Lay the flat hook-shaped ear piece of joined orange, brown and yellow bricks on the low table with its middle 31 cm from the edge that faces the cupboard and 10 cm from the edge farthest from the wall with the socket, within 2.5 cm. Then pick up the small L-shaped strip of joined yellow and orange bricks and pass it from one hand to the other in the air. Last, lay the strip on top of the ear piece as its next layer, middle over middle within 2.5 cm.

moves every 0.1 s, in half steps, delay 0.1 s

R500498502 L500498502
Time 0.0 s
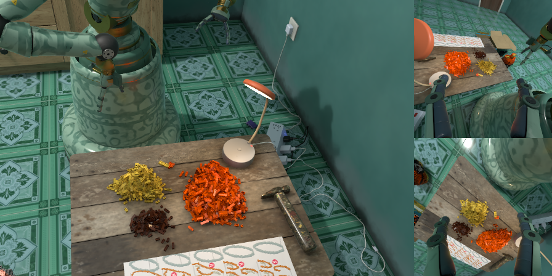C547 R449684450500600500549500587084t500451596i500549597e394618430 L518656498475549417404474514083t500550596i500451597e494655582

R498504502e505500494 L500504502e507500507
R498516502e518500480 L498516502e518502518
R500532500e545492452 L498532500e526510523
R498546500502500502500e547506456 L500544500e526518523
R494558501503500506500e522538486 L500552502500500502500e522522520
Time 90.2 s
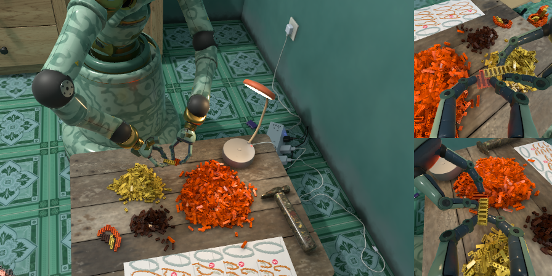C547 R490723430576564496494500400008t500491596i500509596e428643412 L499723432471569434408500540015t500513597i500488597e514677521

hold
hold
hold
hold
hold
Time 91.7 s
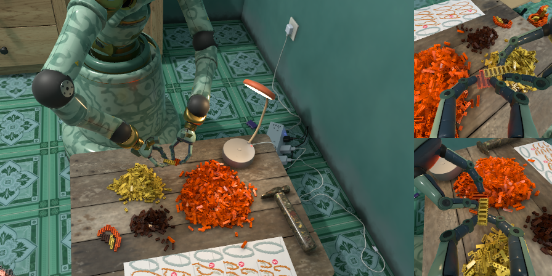C547 R490723430576564496494500400008t500491596i500509596e428643412 L499723432471569434408500540015t500513597i500488597e514677521

hold
hold
hold
hold
hold
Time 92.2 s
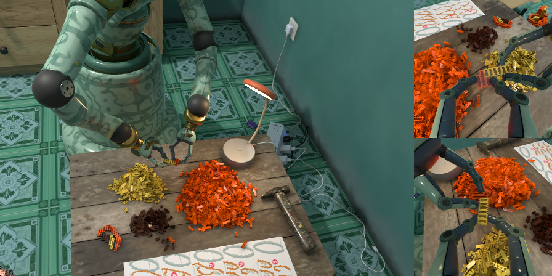C547 R490723430576564496494500400008t500491596i500509596e428643412 L499723432471569434408500540015t500514597i500488597e514677521

hold
hold
hold
hold
hold
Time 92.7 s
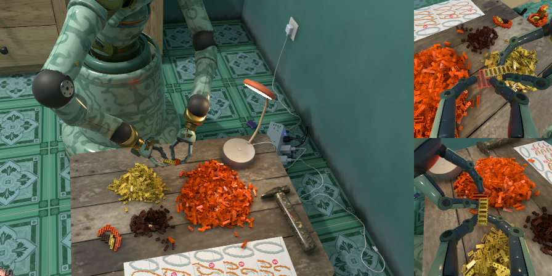C547 R490723430576564496494500400008t500491596i500509596e428643412 L499723432471569434408500540015t500514597i500488597e514677521

hold
hold
hold
hold
hold
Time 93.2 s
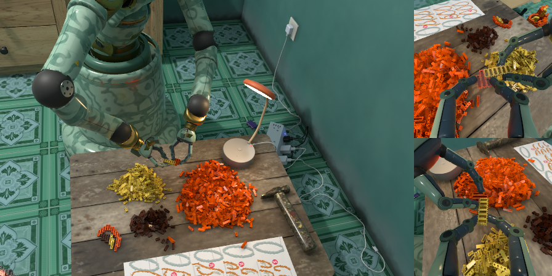C547 R490723430576564496494500400008t500491596i500509596e428643412 L499723432471569434408500540015t500514597i500488597e514677521

hold
hold
hold
hold
hold
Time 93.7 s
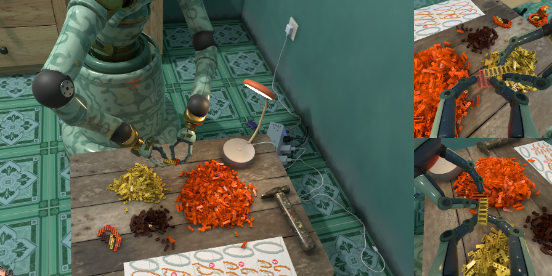C547 R490723430576564496494500400008t500491596i500509596e428643412 L499723432471569434408500540015t500514597i500488597e514677521

hold
hold
hold
hold
hold
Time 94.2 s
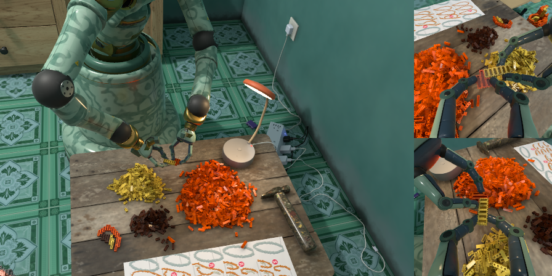C547 R490723430576564496494500400008t500491596i500509596e428643412 L499723432471569434408500540015t500514597i500488597e514677521

Lt500494498
Lt500497499i500504498
Lt500501500i500499500
Lt500502500i500497500
Lt500504500i500496500
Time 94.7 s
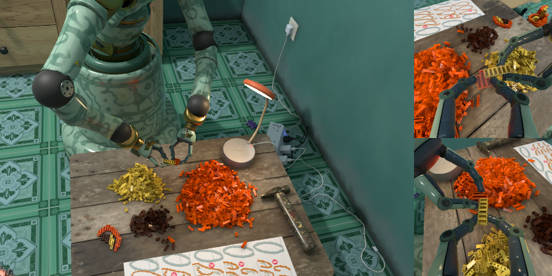C547 R490723430576564496494500400008t500491596i500509596e428643412 L499723432471569434408500540017t500515597i500487597e514677521

hold
hold
hold
Li500499500
L500494504t500499500
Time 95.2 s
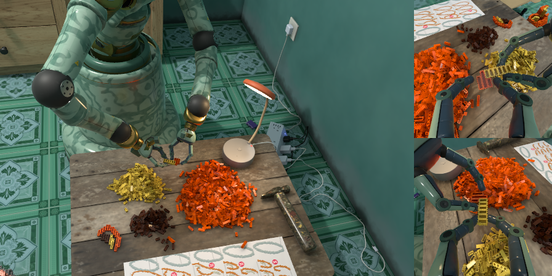C547 R490723430576564496495500400008t500491596i500509596e428643412 L499723432471569434408500540024t500518597i500483597e514677521

L501488508
R494496497 L506478523
R487496491500502500500 L510468539e520508544
R474498477500510500500 L512462558e524508561
R463500464500522500500 L513462572
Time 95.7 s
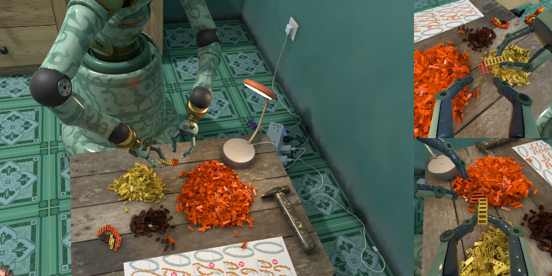C547 R488723428576564495493501400008t500491596i500509596e427642412 L501717438471569434408500540023t500517597i500483597e517677527

R458504454500536502500 L511468567
R457508447502550502500 L507478549
R457510445502556502500 L505486529
R457510443502558502500
R459510444502558502500t500511495i500484493
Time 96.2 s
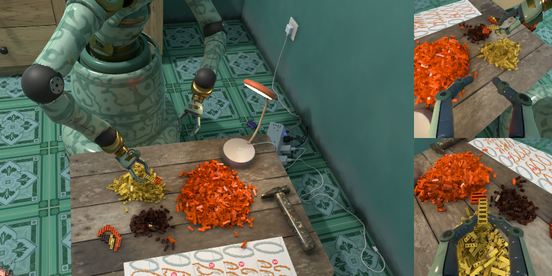C547 R476725414567566466453502412008t500491596i500509596e423641413 L503711451471569434408500540023t500517597i500483597e522678542

R459510446502558504500
R459510446502560504500
R461510444502558502500
R461510444502558502500
R459510444502558502500
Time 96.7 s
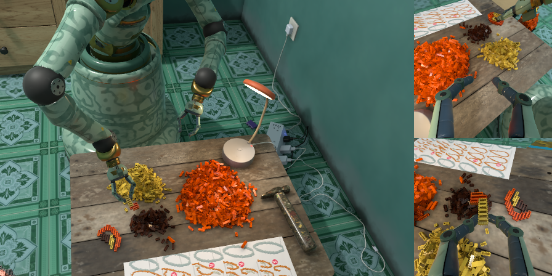C547 R465729397538568438414502450008t500491596i500509597e423642413 L503711451471569434408500540023t500517597i500483597e523678542

R461516446502552502500
R465524452502544502500
R472532461502532502500e528524501
R479542470500516502500
R484542480500506500500
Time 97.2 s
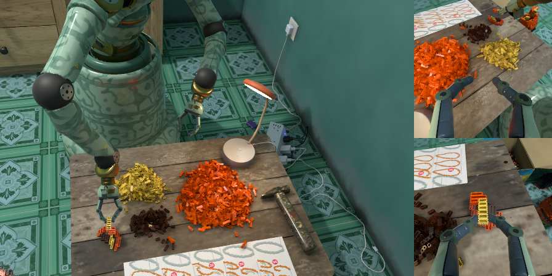C547 R455736384509570429401500488008t500491596i500509597e427646413 L503711451471569434408500540023t500517597i500483597e523678542

R491536491
R496524498
R498512500
R500504500
hold
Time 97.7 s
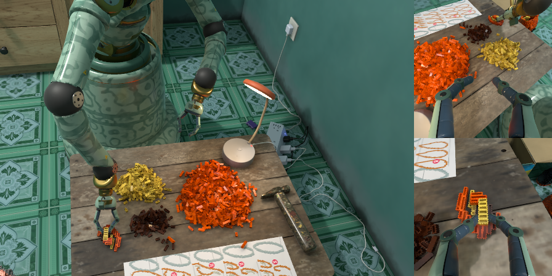C547 R453744382508570429401501489008t500491596i500509597e431653415 L503711451471569434408500540023t500517597i500483597e523678542

Rt500505498i500492497
Rt500499500i500501500
Rt500498500i500502500
Rt500496500i500505500
Rt500493500i500508500
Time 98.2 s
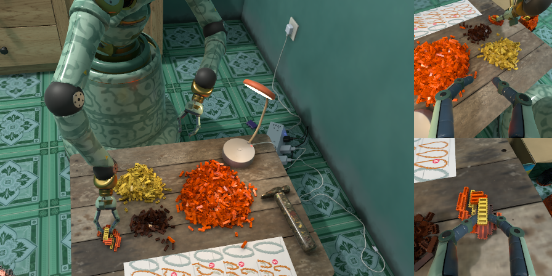C547 R453744382508570429401501489012t500488596i500511597e431653416 L503711451471569434408500540023t500517597i500483597e523678542

Rt500493500i500509500
Rt500496500i500509500
Rt500497500i500508500
Rt500498501
Ri500504501
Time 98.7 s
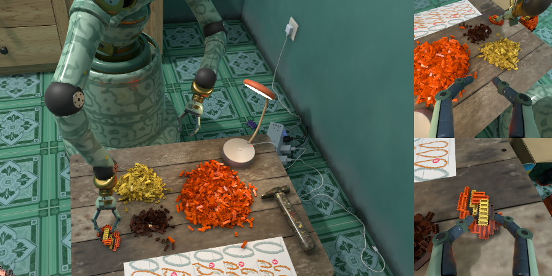C547 R453744382508570429401501489026t500483596i500519596e431653416 L503711451471569434408500540023t500517597i500483597e523678542

Rt500503500i500495500
Rt500508498i500487497
Rt500511496i500481494
Ri500484495
R500490502t500493502i500507503
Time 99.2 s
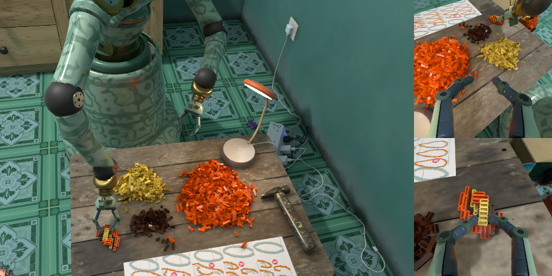C547 R453744382508570429401501489009t500490594i500509594e431653416 L503711451471569434408500540023t500517597i500483597e523678542

R500482502t500491503i500510504
R500484500t500491502i500512503
R500492500t500497501i500505501
R500496502i500501500
Rt500502500
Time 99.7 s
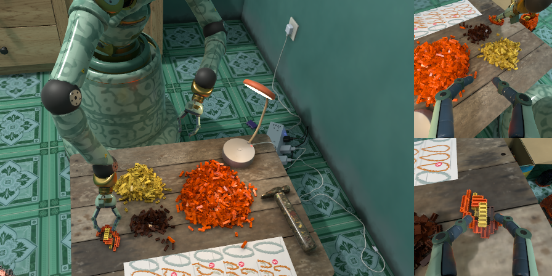C547 R453742382508570429401501489027t500481597i500519597e430651415 L503711451471569434408500540023t500517597i500483597e523678542

Ri500498499
hold
hold
hold
hold
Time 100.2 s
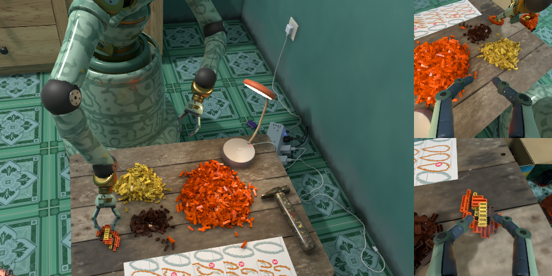C547 R453742382508570429401501489024t500482597i500517596e430651415 L503711451471569434408500540023t500517597i500483597e523678542

hold
hold
hold
hold
hold
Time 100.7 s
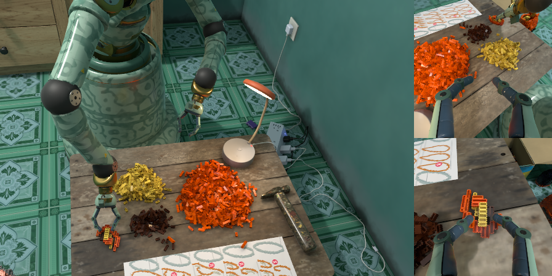C547 R453742382508570429401501489024t500482597i500517596e430651415 L503711451471569434408500540023t500517597i500483597e523678542

hold
hold
hold
hold
hold
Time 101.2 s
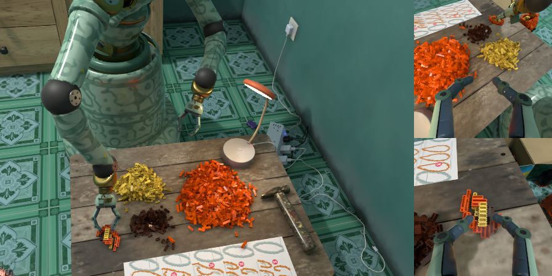C547 R453742382508570429401501489024t500482597i500517596e430651415 L503711451471569434408500540023t500517597i500483597e523678542

hold
hold
hold
hold
hold
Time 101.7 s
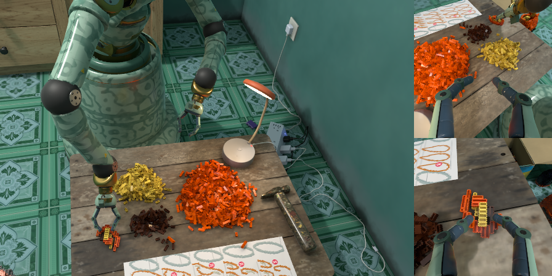C547 R453742382508570429401501489024t500482597i500517596e430651415 L503711451471569434408500540023t500517597i500483597e523678542

hold
hold
hold
hold
hold
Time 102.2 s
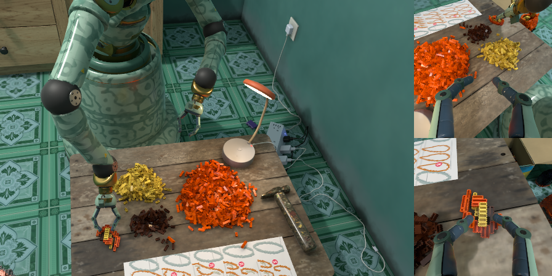C547 R453742382508570429401501489024t500482597i500517596e430651415 L503711451471569434408500540023t500517597i500483597e523678542

hold
hold
hold
hold
hold
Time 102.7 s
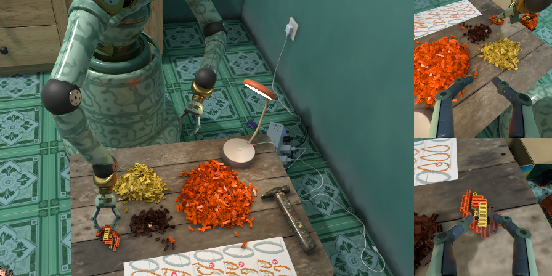C547 R453742382508570429401501489024t500482597i500517596e430651415 L503711451471569434408500540023t500517597i500483597e523678542

hold
R500486502
R499470506
R499442512
R498416520
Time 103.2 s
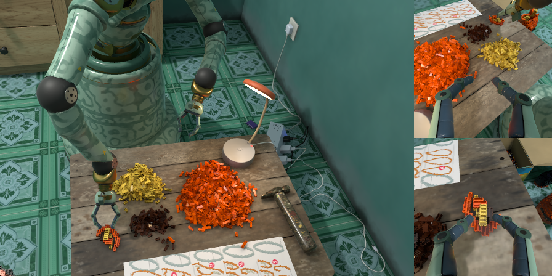C547 R453737383508570429401500489024t500482597i500517596e429649414 L503711451471569434408500540023t500517597i500483597e523678542

R497402528
R497400532
R497420526
R496446516
R499472508
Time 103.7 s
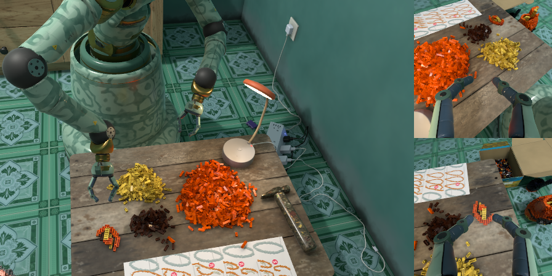C547 R453714389508570429401501489024t500482597i500517596e415632414 L503711451471569434408500540023t500517597i500483597e523678542

hold
hold
hold
hold
hold
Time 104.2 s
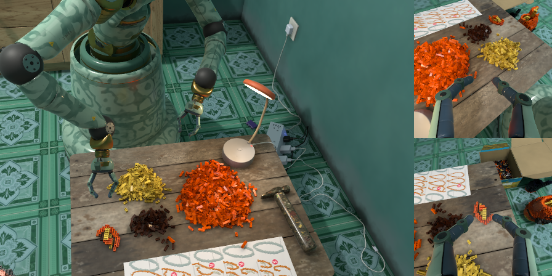C547 R453712390508570429401501489024t500482597i500517596e413630414 L503711451471569434408500540023t500517597i500483597e523678542

hold
hold
hold
hold
hold
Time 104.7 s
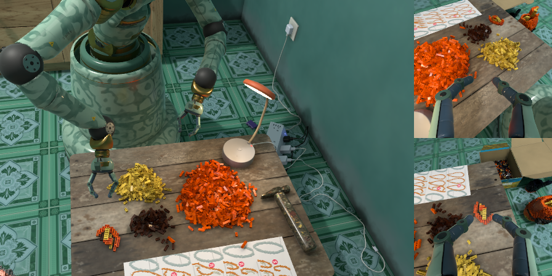C547 R453712390508570429401501489024t500482597i500517596e413630414 L503711451471569434408500540023t500517597i500483597e523678542

hold
hold
hold
hold
hold
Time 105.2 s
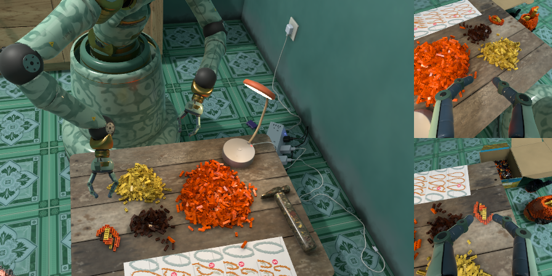C547 R453712390508570429401501489024t500482597i500517596e413630414 L503711451471569434408500540023t500517597i500483597e523678542

hold
hold
hold
hold
hold
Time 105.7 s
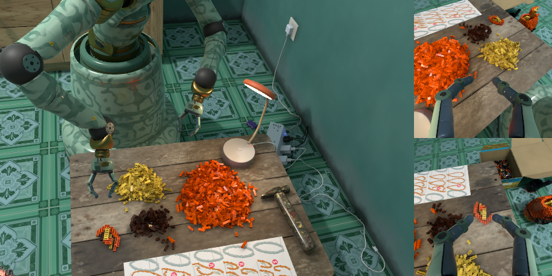C547 R453712390508570429401501489024t500482597i500517596e413630414 L503711451471569434408500540023t500517597i500483597e523678542

hold
hold
hold
hold
hold
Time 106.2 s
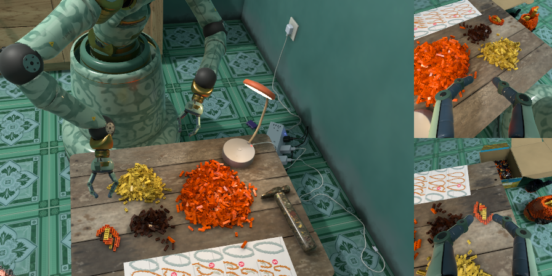C547 R453712390508570429401501489024t500482597i500517596e413630414 L503711451471569434408500540023t500517597i500483597e523678542

hold
hold
hold
hold
hold
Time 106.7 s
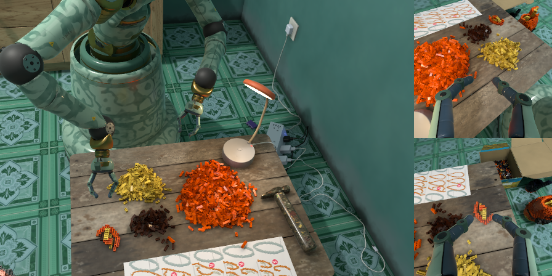C547 R453712390508570429401501489024t500482597i500517596e413630414 L503711451471569434408500540023t500517597i500483597e523678542

hold
hold
hold
hold
hold
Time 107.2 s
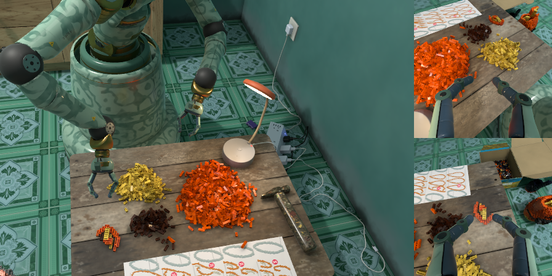C547 R453712390508570429401501489024t500482597i500517596e413630414 L503711451471569434408500540023t500517597i500483597e523678542

hold
hold
hold
hold
hold
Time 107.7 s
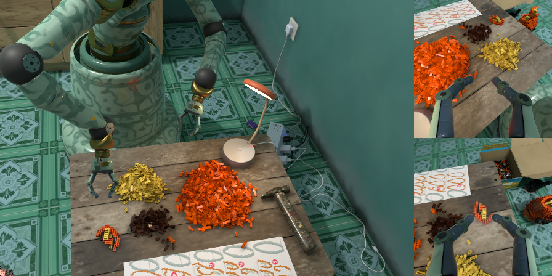C547 R453712390508570429401501489024t500482597i500517596e413630414 L503711451471569434408500540023t500517597i500483597e523678542

hold
hold
hold
hold
hold
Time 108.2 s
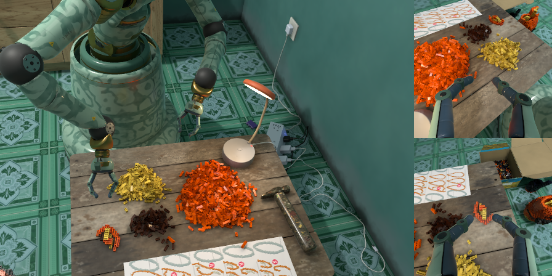C547 R453712390508570429401501489024t500482597i500517596e413630414 L503711451471569434408500540023t500517597i500483597e523678542

hold
hold
hold
hold
hold
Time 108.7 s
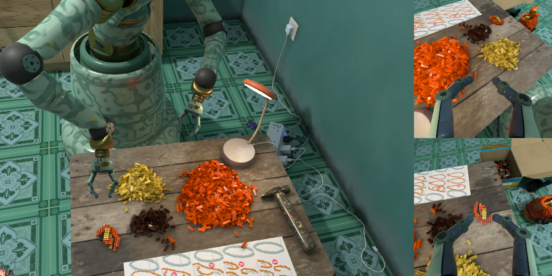C547 R453712390508570429401501489024t500482597i500517596e413630414 L503711451471569434408500540023t500517597i500483597e523678542

hold
hold
hold
hold
hold
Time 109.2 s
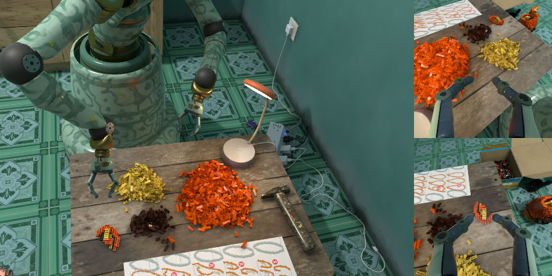C547 R453712390508570429401501489024t500482597i500517596e413630414 L503711451471569434408500540023t500517597i500483597e523678542

hold
hold
hold
hold
hold
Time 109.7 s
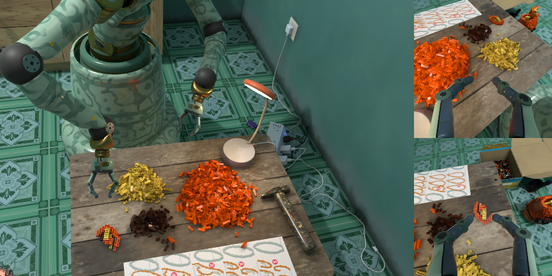C547 R453712390508570429401501489024t500482597i500517596e413630414 L503711451471569434408500540023t500517597i500483597e523678542

done
